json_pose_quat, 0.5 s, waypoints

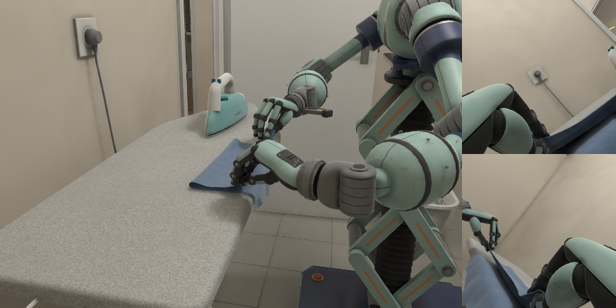R 412 374 918, 34 66 -67, 30 60 74, 0, tips 14 40 125, 22 50 126, 5 48 126, -12 47 122. L 406 645 919, 71 -33 -63, -57 25 -78, 0, tips 15 -40 125, 22 -51 126, 3 -46 125, -12 -47 122. Camera 265 1332 1214, 22 -91 -34, -97 -24 0
{"right": {"position": [0.412, 0.374, 0.918], "rotation": [0.098, 0.212, 0.889, 0.394], "gripper": 0.000, "thumb": [0.014, 0.040, 0.125], "index": [0.022, 0.050, 0.126], "middle": [0.005, 0.048, 0.126], "ring": [-0.012, 0.047, 0.122]}, "left": {"position": [0.406, 0.645, 0.919], "rotation": [0.231, -0.491, 0.756, -0.366], "gripper": 0.000, "thumb": [0.015, -0.040, 0.125], "index": [0.022, -0.051, 0.126], "middle": [0.003, -0.046, 0.125], "ring": [-0.012, -0.047, 0.122]}}

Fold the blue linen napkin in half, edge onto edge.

{"right": {"position": [0.403, 0.375, 0.917], "gripper": 0.001, "thumb": [0.016, 0.055, 0.120], "index": [0.020, 0.042, 0.122], "middle": [0.005, 0.043, 0.124]}, "left": {"position": [0.396, 0.646, 0.917], "gripper": 0.001, "thumb": [0.016, -0.054, 0.119], "index": [0.021, -0.041, 0.122], "middle": [0.004, -0.043, 0.123]}}
